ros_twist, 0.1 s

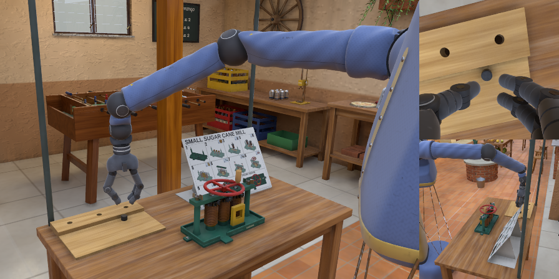R 954 -272 97, -2 -2 -100, -72 -69 3, 25, tips 0 -25 176, 15 23 178, -15 23 178. Base. Camera 220 802 685, 34 -90 -27, -93 -36 3

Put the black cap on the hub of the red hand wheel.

twist: {linear: {x: 0.000, y: 0.000, z: 0.000}, angular: {x: 0.00, y: 0.00, z: 0.00}}
gripper: {position: 0.028}
thumb: {thumb_x: 0.000, thumb_y: 0.000, thumb_z: 0.000}
index: {index_x: 0.000, index_y: 0.000, index_z: 0.000}
middle: {middle_x: 0.000, middle_y: 0.000, middle_z: 0.000}
cmd_vel: {linear: {x: 0.000, y: 0.000}, angular: {z: 0.00}}
